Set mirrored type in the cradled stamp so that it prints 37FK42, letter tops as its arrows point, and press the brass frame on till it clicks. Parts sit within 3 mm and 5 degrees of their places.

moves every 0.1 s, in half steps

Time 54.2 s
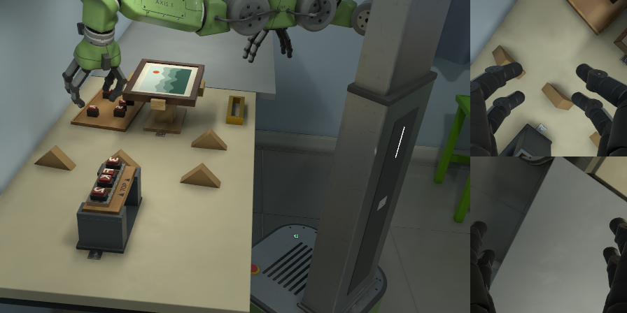C531 R541644651501600500412501452126t518426647i518574647m482574647r482426647e609598620 L433626515485596524586501552058t518537647i518463647m482463646r482536647e513576532

L485496587497590497500t500504500i500495500m500495500r500505500
L488496584497590497500t500504500i500495500m500495500r500505500
L488496582496590498500t500505500i500495500m500495500r500505500
L490498577496588501500t500504500i500496500m500496500r500504500
L493502575497588503500t500505500i500495500m500495500r500505500
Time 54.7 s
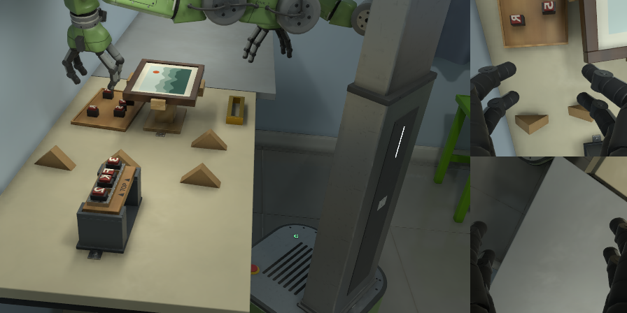C531 R541644651501600500412501452126t518426647i518574647m482574647r482426647e609598620 L430626537507597523595500470071t518543647i518457647m482457646r482543647e501573537

L496504572497588503500t500504500i500496500m500496500r500505500
L496506569496588501500t500505500i500495500m500495500r500505500
L496508566497590503500t500504500i500496500m500496500r500504500
L496510564498590504500t500505500i500495500m500495500r500505500
L495510559498588504500t500504500i500496500m500496500e483506538
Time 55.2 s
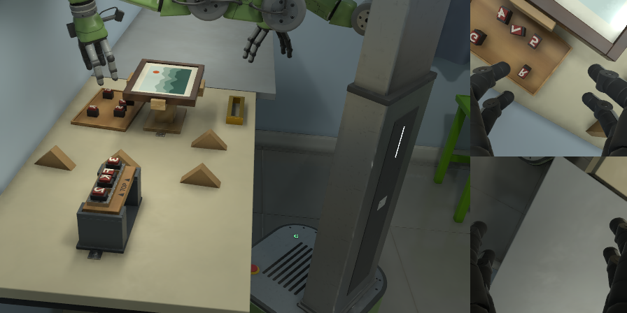C531 R541644652501600500412501452126t518426647i518574647m482574647r482426647e610598620 L428629555519598508541500409085t518550647i518450647m482450646r482550647e494574547

L495512559498588504500t500505500i500495500m500494500r500505500
Re499498501 L493512561500590506500t500503500m500496500e490510539
L492512559500588506500t500505500i500494500m500494500r500506500
L489510559503588506500t500503500i500497500m500497500r500503500
L486512559503590506500t500505500i500494500m500494500r500506500
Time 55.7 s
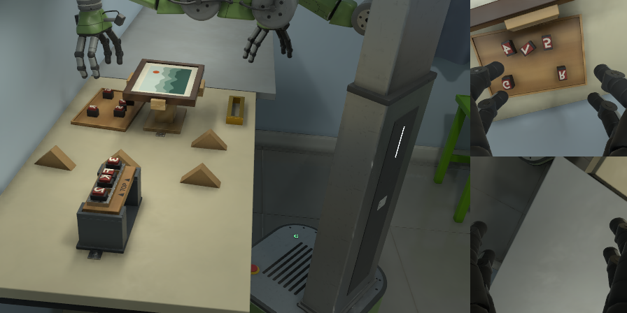C531 R541644652501600500412501452126t518426647i518574647m482574647r482426647e610597620 L425632571515599493459500409097t518557647i518444647m482444647r482556647e491578557

L487514556503590506500t500503500i500497500m500497500r500503500
L488518555503588503500t500506500i500494500m500494500r500506500
L492524548501588501500t500503500i500497500m500497500r500503500
L498534540501590501500t500506500i500494500m500494500r500506500
L504542531500588500500t500503500i500497500m500497500r500503500
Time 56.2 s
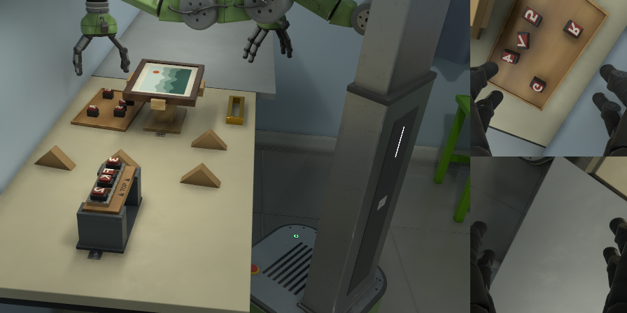C531 R541644652501600500412501452126t518426647i518574647m482574647r482426647e610597620 L422640583505599486405500469112t518564647i518437647m482436647r482563647e490586565

L507546529500586500500t500506500i500494500m500494500r500506500
Re496514501 L511548520499576501500t500502500i500497500m500497500r500503500e513522505
L515550510499562501500t500505500i500494500m500494500r500506500
L517544503499546501500t500503500i500497500m500497500r500503500
L514530501501530501500t500506500i500494500m500494500r500506500
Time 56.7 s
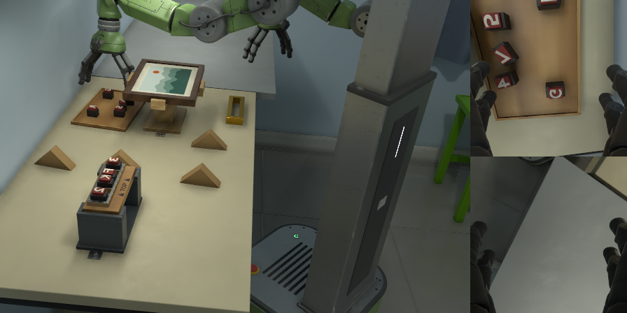C531 R541644652501600500412501452126t518426647i518574647m482574647r482426647e609599621 L424653587496599484404501527125t518571647i518430647m482429647r482570647e497594567

L508514500501518501500
L506506500
hold
hold
hold
L507504499
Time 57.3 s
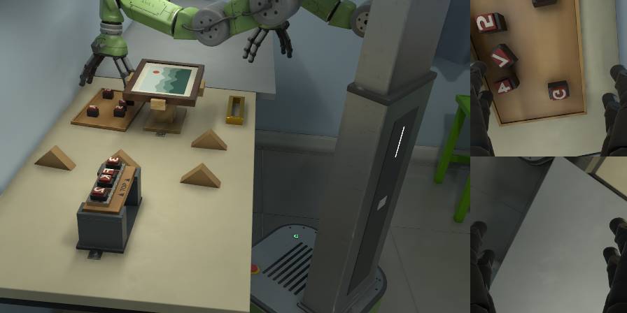C531 R541644652501600500412501452126t518426647i518574647m482574647r482426647e609599621 L425654587495599485405500532126t518574647i518426647m482426647r482574647e499596566

L510512499503500500500
L511520498504500499500
L511524498
L510522499503500497500
L507516499504500499500t500497500i500503500m500503500r500497500
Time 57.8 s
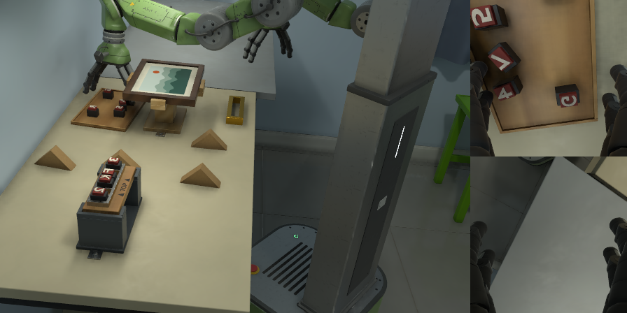C531 R541644652501600500412501452126t518426647i518574647m482574647r482426647e609599621 L427660587497599488405501532126t518574647i518426647m482426647r482574647e500598565

Lt500496501i500506502m500506502r500494502
L503500497504500502500t500498500i500502500m500502500r500498500
L500496497506500503500t500499500m500501500
L499498496506500500500t500496501i500505501m500506501r500495501
L497498497504500499500t500499499i500500499m500500499r500500499
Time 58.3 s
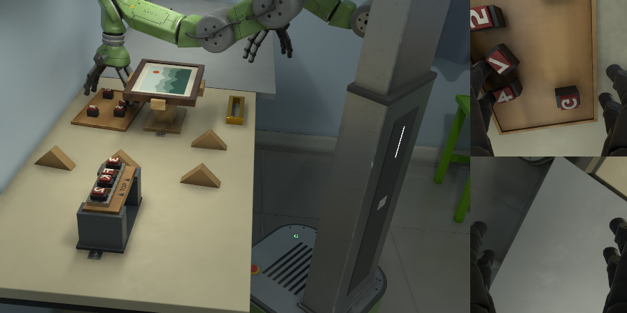C531 R541644652501600500412501452126t518426647i518574647m482574647r482426647e609599621 L427661586496600492405499532122t518569648i518431648m482432648r482569648e501599563

L497498497504500499500t500497499i500503499m500503499r500498499
L494500497t500497499m500502499r500499499
L494500497504500502500t500496500i500503499m500504499r500497499
L494498497506500500500t500496500i500504500m500504500r500496500
L493498495t500497500i500505500m500505500r500496500
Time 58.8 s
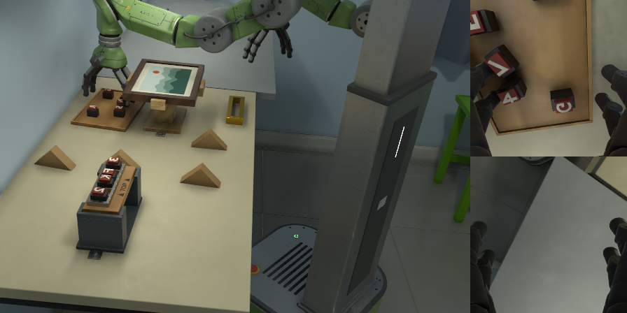C531 R541644652501600500412501452126t518426647i518574647m482574647r482426647e609599621 L425661586496600496405498532113t518564647i518436647m482436647r482565647e500599562

L492498497503498500500t500497500i500505500m500505500r500496500
L493498495t500495500i500505500m500505500r500496500
L495498494499496501500t500498500i500505500m500505500r500496500
L492498494499492501500t500496500i500505500m500505500r500496500
L492498494501490501500i500505500m500505500r500496500
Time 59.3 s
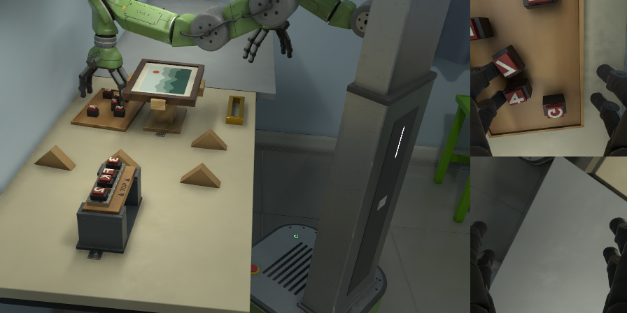C531 R541644652501600500412501452126t518426647i518574647m482574647r482426647e609599621 L422661585496600496404497528100t518558647i518443647m482444647r482559647e498598562

L493498493501490501500t500495500i500505500m500505500r500494500
L496498493501490501500t500492500i500505500m500505500r500496500
L496498493500490503500t500495500i500505500m500505500r500494500
L496498493499488501500t500493500i500505500m500505500
L497498494500488500500t500497500i500505500m500505500r500496500
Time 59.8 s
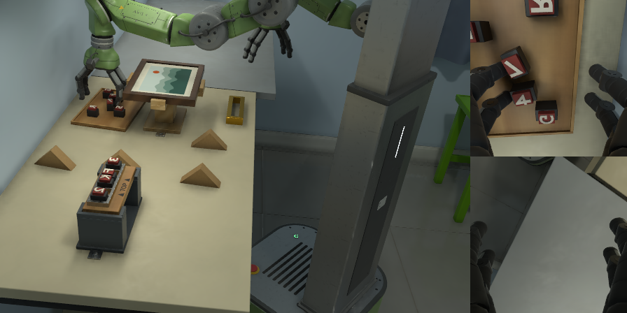C531 R541644652501600500412501452126t518426647i518574647m482574647r482426647e609599621 L420661583496600496402496517084t518550647i518450647m482451646r482552647e497597562

L499498496501488501500i500505500m500505500r500496500
L500498494500488503500t500497500i500505500m500505500r500496500
L502498493500486503500t500498500i500505500m500505500r500496500
L505498493499486501500t500495500i500505500m500505500r500495500
L510498496496490501500t500498500i500505500m500505500r500495500
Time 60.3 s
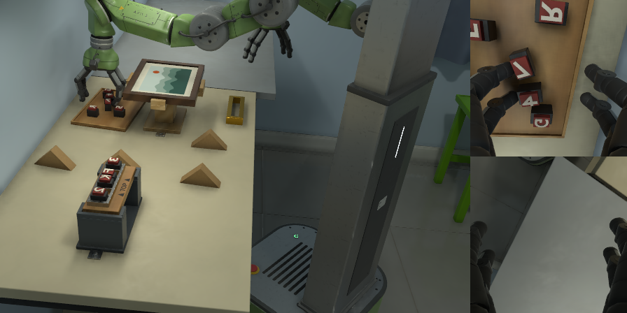C531 R541644651501600500412501452126t518426647i518574647m482574647r482426647e609599621 L420661581495600495400495506072t518545647i518457647m482458646r482546647e497597561

L517496501492494500500t500495500i500505500m500505500r500493500
L518494502482494498500t500497500i500505500m500505500r500495500
L515490502475492496500t500493500i500505500m500505500r500495500
L514490503470492495500t500495500i500505500m500504500r500495500
L513492505470490495500t500495500i500505500m500505500r500495500
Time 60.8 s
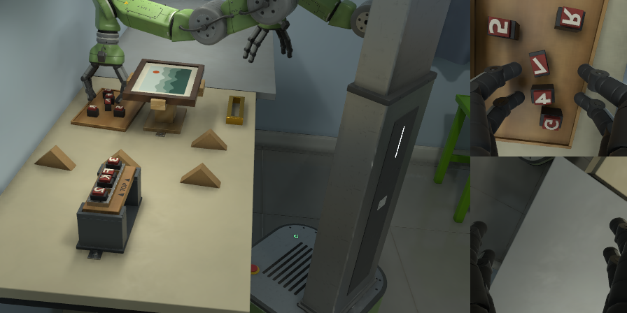C531 R541644652501600500412501452126t518426647i518574647m482574647r482426647e609599621 L424659581499597475400498499058t518538647i518464647m482464646r482538647e497595566

L511494503475492496500t500495500i500505500m500504500r500495500
L510494502482494498500t500495500r500495500
L506494500490496498500t500499500m500502500r500498500
Lt500495499i500508499m500509499r500491499
Lt500498500i500502500m500502500r500498500
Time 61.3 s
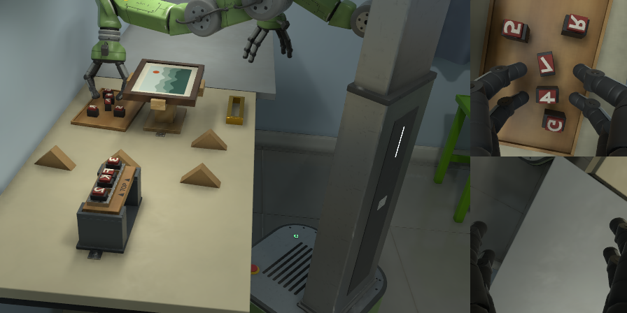C531 R541644652501600500412501452126t518426647i518574647m482574647r482426647e609599620 L425658581502593464400500495046t518532646i518471646m482471646r482531646e494592571

L504500499t500493499i500508499m500507499r500492499
Lt500501500i500497500m500496500r500502500
Lt500499500i500499500m500499500r500499500
L503500497503498500500
L503500494t500498500i500502500m500502500r500497500
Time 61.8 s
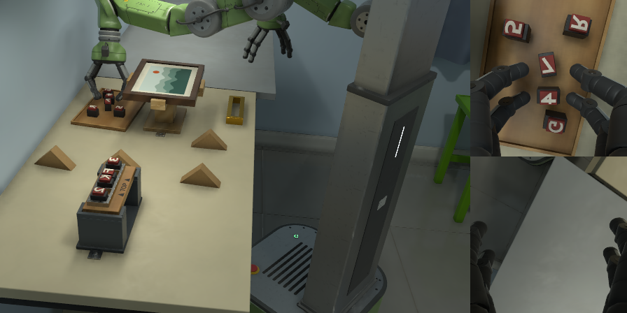C531 R541644652501600500412501452126t518426647i518574647m482574647r482426647e609599621 L426659581502594465400500494043t518530646i518471646m482471646r482529646e494592570

L503500494503498500500t500493500i500508500m500508500r500492500
Lt500490500i500509500m500509500r500495500
Lt500496500i500504500m500504500r500495500
Lt500496500i500504500m500504500r500496500
Li500504499m500504499r500495499
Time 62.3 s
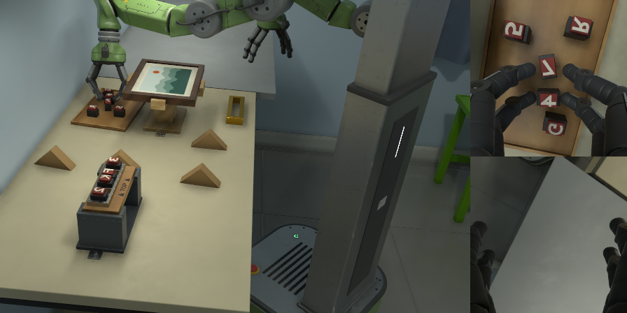C531 R541644652501600500412501452126t518426647i518574647m482574647r482426647e609599621 L426659580502594466400500494027t518521646i518479646m482479646r482522646e494592570

Lt500499500i500501500m500501500r500499500
Lt500499500i500502500m500502500r500497500
Lt500495498i500507498m500508498r500491497
Lt500490497i500514495m500515495r500484495
L503496500t500491497i500514495m500516494r500484494
L503486500t500504502i500494503m500501501r500500501
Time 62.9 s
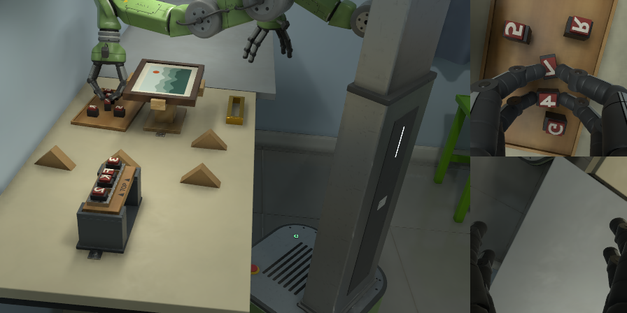C531 R541644652501600500412501452126t518426647i518574647m482574647r482426647e609599621 L426659580502594466400500494006t518513644i518491642m482480646r482519646e494592570

L500474500t500508503i500488505
L490458498500498500500i500488504
L482446489501494501500t500502501i500495501
L480446461504480502500i500499500
L484454430506466500500m500502499r500498499
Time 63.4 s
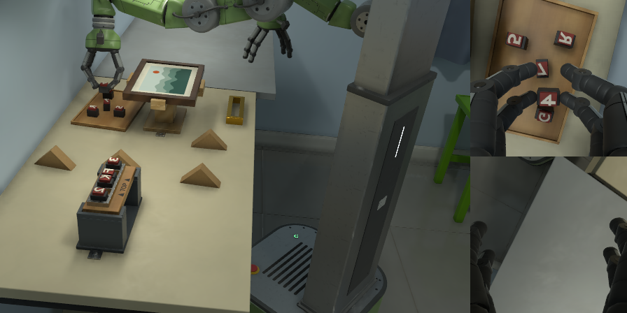C531 R541644652501600500412501452126t518426647i518574647m482574647r482426647e609599621 L422648577504594467401500487024t518520647i518480647m482479647r482521647e491588568

L499458405506458500500r500497499
L514460392504452502500m500503499
L523460386504450502500
L524460388504450502500m500503499r500497499
L523460389503448503500
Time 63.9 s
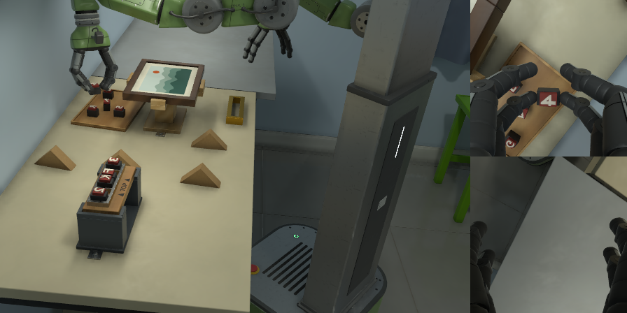C531 R541644651501600500412501452126t518426647i518574647m482574647r482426647e609599620 L425638549515596477416500446023t518519647i518480647m482479647r482521647e492584553

L524462391503446503500r500496499
L527466391501442501500m500504499
L527470391501440501500
L531474389501434501500r500496499
L534480392500430503500
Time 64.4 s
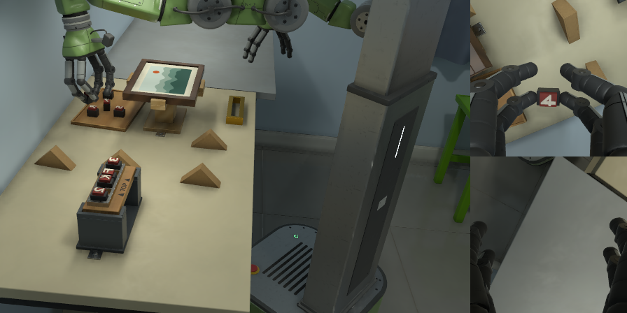C531 R541644651501600500412501452126t518426647i518574647m482574647r482426647e609599621 L432629520522597490458500409023t518519647i518480647m482480647r482521647e494576538

L535486394500426503500
L537490395500420503500r500495499
L537492395500416503500
L537494395499416501500m500505499
L537496395499416501500m500505498e509486440
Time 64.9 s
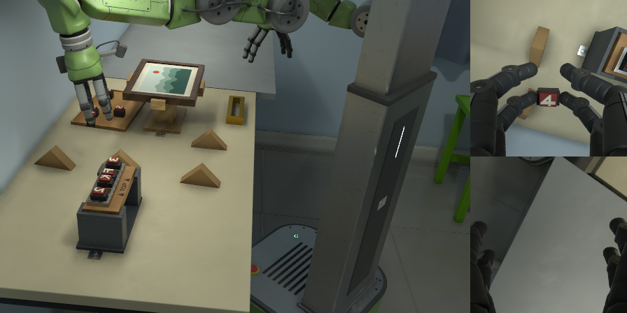C531 R541644651501600500412501452126t518426647i518574647m482574647r482426647e609599621 L441627491521598507532500405023t518519647i518480647m482479647r482520647e497569522

L535496397497414503500r500495498e511496438
L534496392498414504500
L532496394500416506500
L534498398498418510500
L533498406498426515500m500506499
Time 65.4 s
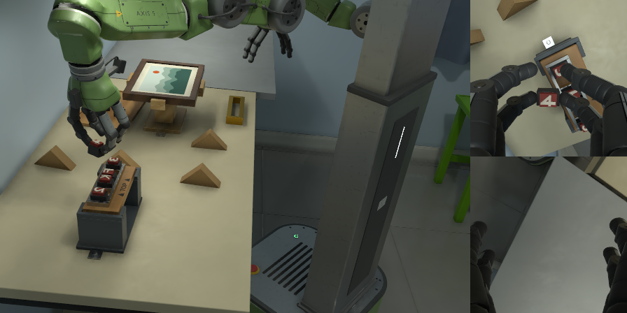C531 R541644651501600500412501452126t518426647i518574647m482574647r482426647e609600621 L449627463506598519590503457023t518519647i518480647m482480646r482520647e501565505

L530500423498438515500
L522504441497452514500r500494499
L514512465497472508500
L508516485498486504500m500506498
L502510496r500494498
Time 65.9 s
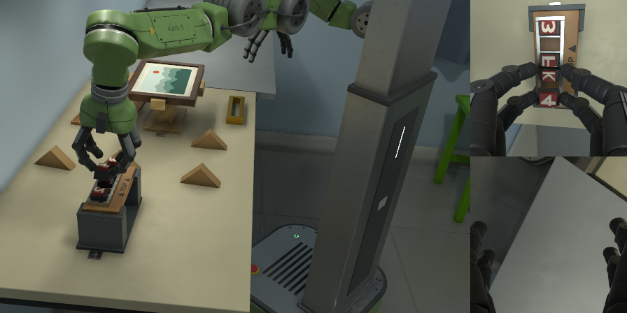C531 R541644651501600500412501452126t518426647i518574647m482574647r482426647e609600621 L454629449489598517599512494023t518519647i518480647m482480647r482520647e508568500

hold
L501498501m500506498
hold
Lr500493498
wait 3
Lm500507498
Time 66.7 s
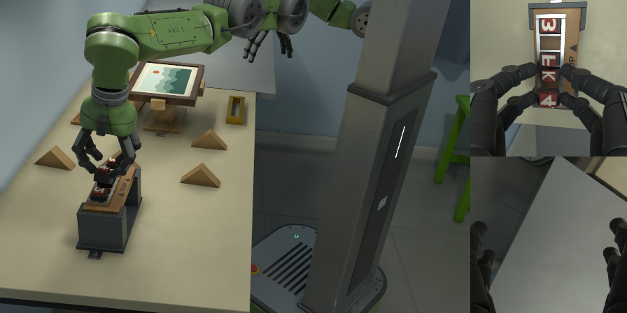C531 R541644651501600500412501452126t518426647i518574647m482574647r482426647e609600621 L454630449489598516599512494023t518519647i518480647m482480647r482520647e508568500

hold
L503498503
hold
L500506503
Re500498500 L497518500r500492498e497522500
Re500496500 L497524500e499528499
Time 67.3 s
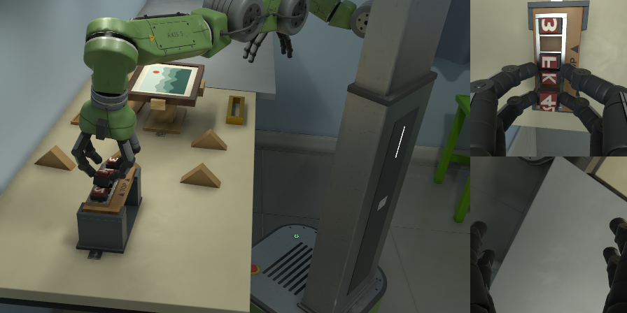C531 R541644651501600500412501452126t518426647i518574647m482574647r482426647e609599621 L453633449489598516599512494023t518519647i518480647m482480647r482520647e508570500

L499520501
L501510501
L501504501
L504502502r500492497
L506500503499500501500
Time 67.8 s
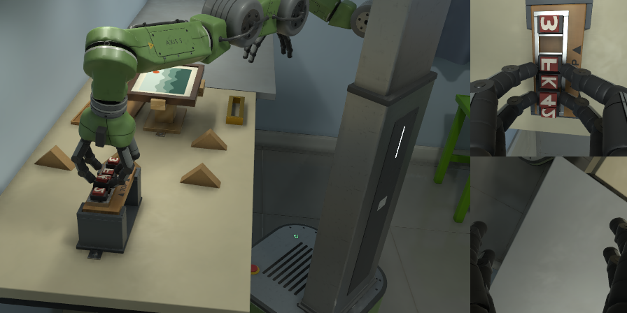C531 R541644651501600500412501452126t518426647i518574647m482574647r482426647e609599621 L453636449489598516599512494023t518519647i518480647m482480647r482520647e507573500

L507500505500500500500
L505500506501500499500m500508498
L503502503509498495500
L500502497516498488500
L496502493519498485500
